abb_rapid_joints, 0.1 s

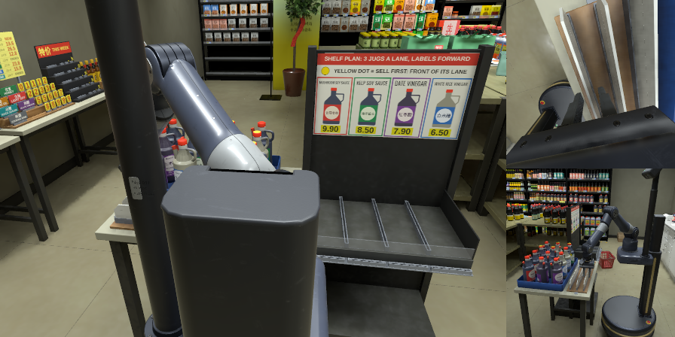R joints -50 61 68 0 50 -39, 410 418 68, 0 -1 -100, 100 -1 0, 30. Torso joints 575. Base. Camera -423 -52 642, 89 15 -44, 16 -99 -2
MoveAbsJ [-50.2,61.4,68.5,-0.4,50.1,-39.0], vmax, fine, tool0;
g_MoveTo 30.2;
Set_torso [574.6];
Set_base [0.0,0.0,0.0];

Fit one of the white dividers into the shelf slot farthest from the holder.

MoveAbsJ [-50.2,61.4,68.4,-0.4,50.2,-39.0], vmax, fine, tool0;
g_MoveTo 0.2;
Set_base [0.0,-0.1,0.0];
